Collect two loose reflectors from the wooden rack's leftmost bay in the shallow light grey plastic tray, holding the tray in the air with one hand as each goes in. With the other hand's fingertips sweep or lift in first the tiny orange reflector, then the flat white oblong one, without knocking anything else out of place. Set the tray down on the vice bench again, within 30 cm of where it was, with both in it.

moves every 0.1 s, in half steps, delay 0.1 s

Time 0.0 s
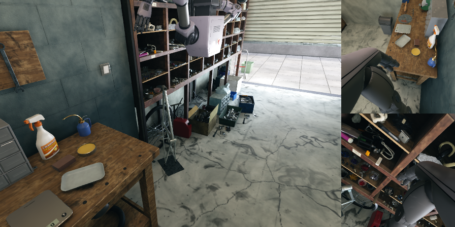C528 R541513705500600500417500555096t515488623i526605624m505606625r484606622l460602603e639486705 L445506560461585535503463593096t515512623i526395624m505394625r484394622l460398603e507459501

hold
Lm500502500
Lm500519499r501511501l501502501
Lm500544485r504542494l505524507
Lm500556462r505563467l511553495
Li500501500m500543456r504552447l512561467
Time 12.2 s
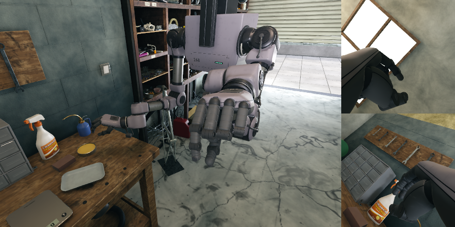C528 R399625439424564502436425484019t515530624i522564625m505564625r488565622l468565610e503608508 L508546304473570434547570554014t515473624i522434625m505456574r489460566l473462560e562591393

R525562469498476482500 L446500516516506502500
R527562472495476482500 L446496519513506501500
R528562477495476482500 L447496521512506499500
R530564480495476482500 L449494521512506499500
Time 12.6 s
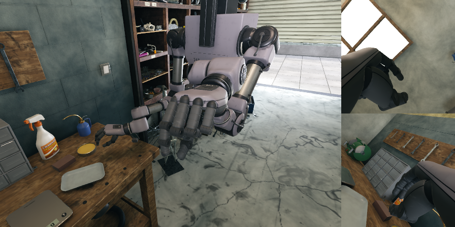C528 R405639432433573488431433475019t515530624i522564625m505564625r488565622l468565610e502608512 L497546308470576442549565559014t515473624i522434625m505456574r489460566l473462560e550586396

R531560482495478482500 L456492520510506501500
R527552487496480483500 L462492518507506500500
R522538493497484488500 L472494516506504498500
R512522497 L484498508
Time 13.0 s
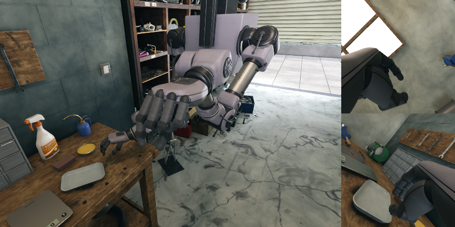C528 R411651428445580477428440466019t515530624i522564625m505564625r488565622l468565610e501608515 L488545312468579448552560561014t515473624i522434625m505456574r489460566l473462560e541582398

R504508499
hold
hold
R485524488
R471548478497500499500
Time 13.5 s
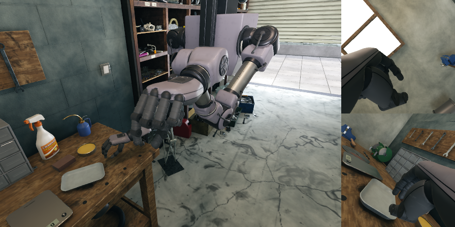C528 R413653428447581475427441465019t515530624i522564625m505564625r488565622l468565610e500608516 L486545313468580449552560561014t515473624i522434625m505456574r489460566l473462560e539581399

R465558473
R470552479500498500500
R478544486
R486530490
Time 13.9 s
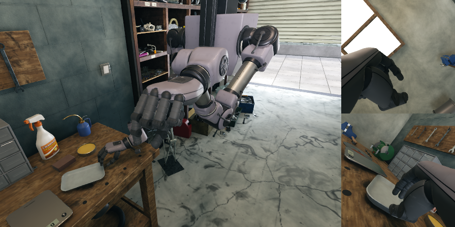C528 R406663424447581474428441465019t515530624i522564625m505564625r488565622l468565610e494607507 L486545313468580449552560561014t515473624i522434625m505456574r489460566l473462560e539581399

R493524493
R495518496
hold
R499504498
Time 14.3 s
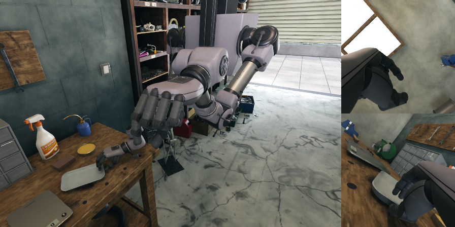C528 R404669422447581474428441464019t515530624i522564625m505564625r488565622l468565610e492606502 L486545313468580449552560561014t515473624i522434625m505456574r489460566l473462560e539581399

hold
hold
hold
R498502501
R499506503
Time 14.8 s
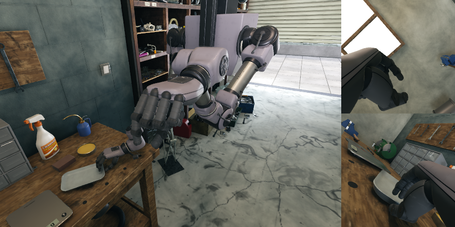C528 R404669422447581474428441464019t515530624i522564625m505564625r488565622l468565610e492606501 L486545313468580449552560561014t515473624i522434625m505456574r489460566l473462560e539581399

R499510503
R500500500t500499501
R500496500
Rt500497502
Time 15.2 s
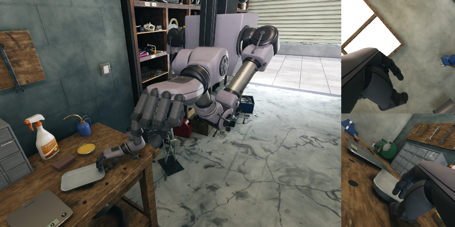C528 R404670422447581474428441464017t515532624i522564625m505564625r488565622l468565610e492606501 L486545313468580449552560561014t515473624i522434625m505456574r489460566l473462560e539581399

Rt500498501
hold
Rt500497500
Rt500502500i500498500m500499501r500498500l501497500
R501504502t500506500i499495500m500496501r500495500l501494500
R500506500502500499500t500505500i499494500r500495500
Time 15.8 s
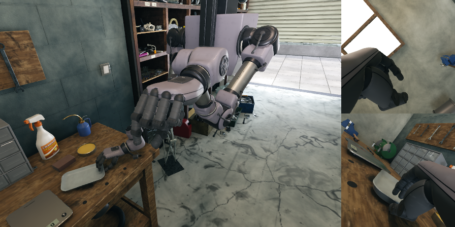C528 R404670422447581474428441464017t515531625i522563626m505564625r488564622l468565610e492606501 L486545313468580449552560561014t515473624i522434625m505456574r489460566l473462560e539581399

R500506500t500505500i499494500m500494500r500494500l501494500
R497506499t500505500i499494500m500494500r500494500l501494500
R500506500i499494500m500494500r501494500l501494500
R500504500i499494499m500494499r501494500l501495500
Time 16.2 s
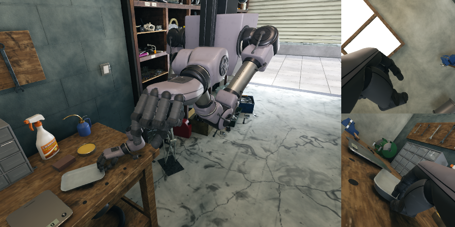C528 R404671422448581474427442464003t516539624i521556626m505558626r488557622l470557610e491606501 L486545313468580449552560561014t515473624i522434625m505456574r489460566l473462560e539581399

Ri500497499m500499499r500499499l501496500
Rt501511496i499493497m500497498r500497499l501496500
Rt502522490i499488495m500495497r500496498
Rt503528486i499484493m500493496
